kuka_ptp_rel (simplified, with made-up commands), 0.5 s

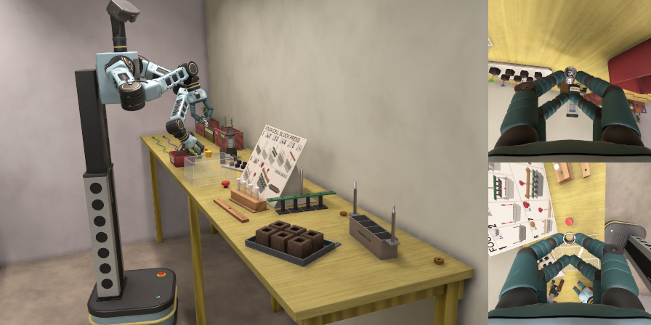R joints 29 68 -26 131 -116 98 41, 422 -294 317, 26 -5 -96, -96 -11 -26, 11, tips 19 -14 131, 19 14 131, -19 6 128, -19 -6 128. L joints 69 3 -126 94 -138 93 -112, 389 78 86, 49 44 -75, -71 71 -5, 12, tips 18 15 131, 19 -14 130, -19 -8 129, -19 8 129. Torso joints 903. Base. Camera 400 -2317 622, 9 97 -24, 99 -10 -4

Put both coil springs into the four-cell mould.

R: PTP_REL {A1 -0.30, A2 0.24, A3 0.12, A4 0.02, A5 0.03, A6 -0.32, A7 -0.06}
R: GRIP(0.0)
L: PTP_REL {A1 9.76, A2 22.32, A3 19.18, A4 19.52, A5 10.67, A6 -14.91, A7 1.64}
L: GRIP(0.0)
L: SET_thumb({thumb_x 0.6, thumb_y -4.3, thumb_z -1.7})
L: SET_index({index_x 0.0, index_y 6.1, index_z -3.2})
L: SET_middle({middle_x 0.0, middle_y 5.1, middle_z -2.4})
L: SET_ring({ring_x 0.0, ring_y -6.0, ring_z -2.7})
